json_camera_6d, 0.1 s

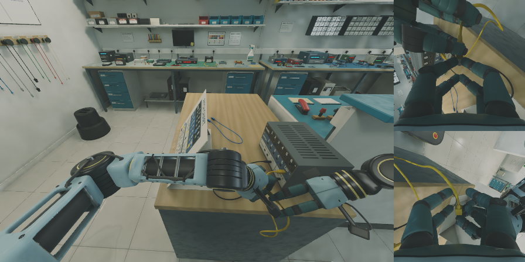R 223 199 362, -74 53 42, -64 -35 -69, 22, tips 19 -19 131, 19 19 131, -19 19 131, -19 -20 131. L 193 162 403, 64 39 66, -64 75 17, 1, tips 19 9 130, 19 -8 130, -19 -5 130, -19 5 130. Base. Camera 1357, 0 -80 -60
{"right": {"position": [0.223, 0.199, 0.362], "rotation": [0.219, 0.774, -0.595, -0.636, -0.349, -0.688], "gripper": 0.022, "thumb": [0.019, -0.019, 0.131], "index": [0.019, 0.019, 0.131], "middle": [-0.019, 0.019, 0.131], "ring": [-0.019, -0.020, 0.131]}, "left": {"position": [0.193, 0.162, 0.403], "rotation": [0.431, 0.532, -0.729, -0.636, 0.752, 0.172], "gripper": 0.001, "thumb": [0.019, 0.009, 0.130], "index": [0.019, -0.008, 0.130], "middle": [-0.019, -0.005, 0.130], "ring": [-0.019, 0.005, 0.130]}, "base": [0.000, 0.000, 0.000]}

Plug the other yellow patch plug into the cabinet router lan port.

{"right": {"position": [0.223, 0.199, 0.362], "rotation": [0.217, 0.773, -0.596, -0.636, -0.350, -0.687], "gripper": 0.014, "thumb": [0.019, -0.015, 0.131], "index": [0.019, 0.015, 0.131], "middle": [-0.019, 0.015, 0.131], "ring": [-0.019, -0.015, 0.131]}, "left": {"position": [0.193, 0.162, 0.403], "rotation": [0.431, 0.531, -0.729, -0.636, 0.752, 0.172], "gripper": 0.000, "thumb": [0.018, -0.013, 0.118], "index": [0.021, 0.025, 0.106], "middle": [-0.019, 0.026, 0.107], "ring": [-0.019, -0.026, 0.107]}, "base": [0.000, 0.000, 0.000]}
